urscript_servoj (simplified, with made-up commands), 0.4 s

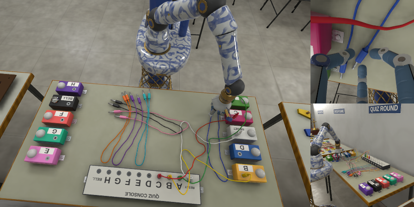R joints -44 46 -4 93 9 43 140, 426 341 44, -6 3 -100, -27 -96 -1, 31, tips 0 -23 147, 20 12 146, -20 11 147. Torso joints 529. Base. Camera 857 23 844, -49 -1 -87, -7 100 3
servoj([-0.7724, 0.8064, -0.0722, 1.6263, 0.1636, 0.7442, 2.4417])
rq_move(200)
set_thumb([0.000, -0.023, 0.147])
set_index([0.020, 0.012, 0.146])
set_middle([-0.020, 0.011, 0.147])
set_torso([0.529])
set_base([0.000, 0.000, 0.0000])

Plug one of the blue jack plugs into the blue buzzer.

servoj([-0.7830, 0.8010, -0.0668, 1.6852, 0.1680, 0.6901, 2.4382])
